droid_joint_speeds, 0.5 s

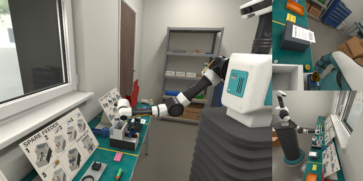R joints 36 11 50 -17 -113 135, 439 -416 876, 0 -1 -100, -83 -56 0, 34, tips 15 22 125, 24 71 125, 7 71 125, -10 40 66, -22 39 59. Torso joints 450. Base. Camera 619 530 1424, -19 -94 -27, -98 19 4

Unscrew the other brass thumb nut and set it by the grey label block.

[0.00, 0.00, 0.00, 0.00, 0.00, 0.00, 0.96, 0.000, 0.018, -0.002, -0.001, -0.019, 0.000, 0.000, -0.016, 0.000, 0.000, 0.000, 0.000, 0.000, 0.000, 0.000, 0.000, 0.000, 0.000, 0.000]
